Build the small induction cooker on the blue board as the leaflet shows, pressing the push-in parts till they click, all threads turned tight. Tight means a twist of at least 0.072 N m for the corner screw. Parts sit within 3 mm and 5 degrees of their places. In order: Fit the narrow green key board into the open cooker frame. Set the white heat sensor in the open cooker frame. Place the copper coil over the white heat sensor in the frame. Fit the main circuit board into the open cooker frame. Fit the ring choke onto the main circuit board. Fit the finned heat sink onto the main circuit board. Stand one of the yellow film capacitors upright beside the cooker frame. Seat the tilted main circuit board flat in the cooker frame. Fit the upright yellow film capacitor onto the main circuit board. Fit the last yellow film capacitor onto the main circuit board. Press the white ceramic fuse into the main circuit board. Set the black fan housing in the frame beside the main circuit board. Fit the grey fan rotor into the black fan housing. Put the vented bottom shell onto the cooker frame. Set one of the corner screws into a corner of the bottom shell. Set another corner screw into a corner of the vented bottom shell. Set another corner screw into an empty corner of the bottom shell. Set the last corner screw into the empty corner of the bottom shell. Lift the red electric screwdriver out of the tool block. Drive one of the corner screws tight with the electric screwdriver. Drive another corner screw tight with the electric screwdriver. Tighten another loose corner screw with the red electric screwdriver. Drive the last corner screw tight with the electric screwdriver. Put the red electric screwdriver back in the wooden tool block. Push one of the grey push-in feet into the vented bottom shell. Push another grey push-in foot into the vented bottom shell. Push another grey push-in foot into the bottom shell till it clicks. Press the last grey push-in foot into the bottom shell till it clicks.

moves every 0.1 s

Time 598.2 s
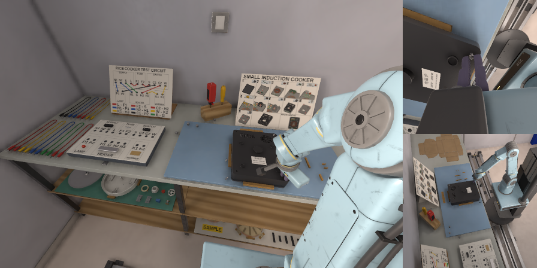C542 R580634335528595511536500407008e551524277

R501500499
R501500499
R502500500
hold
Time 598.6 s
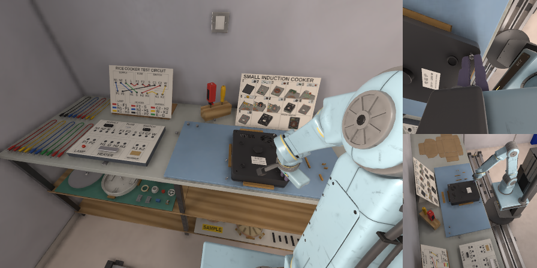C542 R580634335528595511536501407008e551524277

R502501501
R501501501
R500500501
R499500501
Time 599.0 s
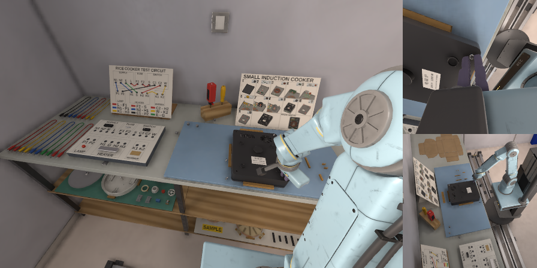C542 R580634335528595511536500407008e551524277

hold
R499501499
R500500499
R501500500
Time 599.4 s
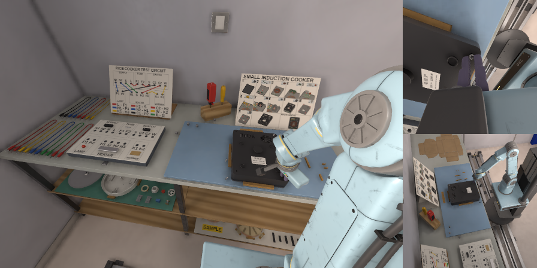C542 R580634335528595511536500407008e551524277

R501500500
hold
hold
R500500500500500500510
R500500500500500500507
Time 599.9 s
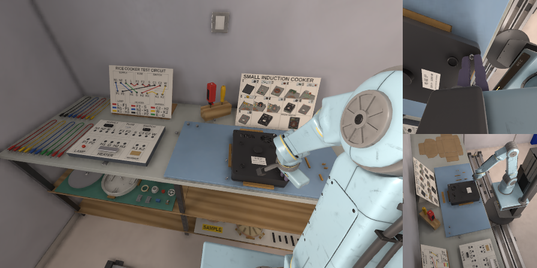C542 R580634335528595511536500407010e551524277

hold
hold
R500500500
R500500501
R500498501
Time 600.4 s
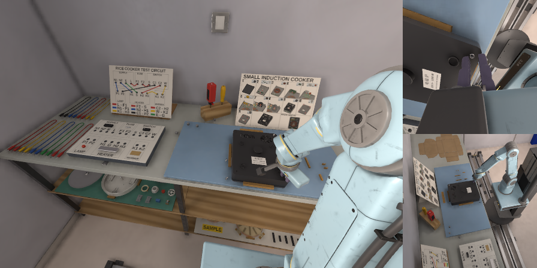C542 R580634335528595511536500407015e551524277

R499494501
R499490500
R500488500
R494486501500498501500
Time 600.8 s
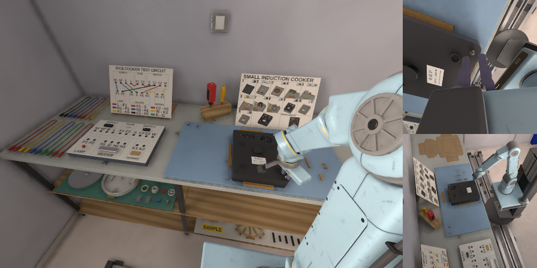C542 R580629335528595511536500407015e551524274

R481486502499495502500
R465490504498491504500
R451496506497487507500
R441500507495484508500
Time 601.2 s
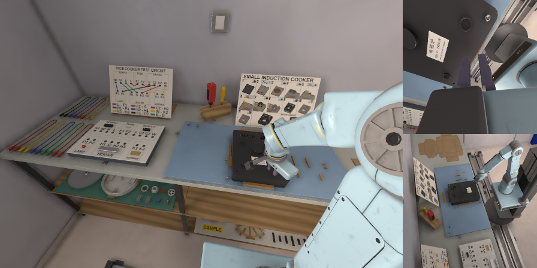C542 R562626337519598511550500414015e550523270

R438501507495484508500
R438501507494484508500
R437501507494483508500
R442509507494484507500
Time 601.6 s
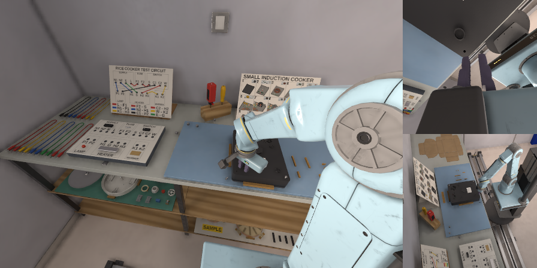C542 R535626340506600506570500429015e546524274

R450522506494487506500
R465531505496491504500
R484533502
R496525500500499501500
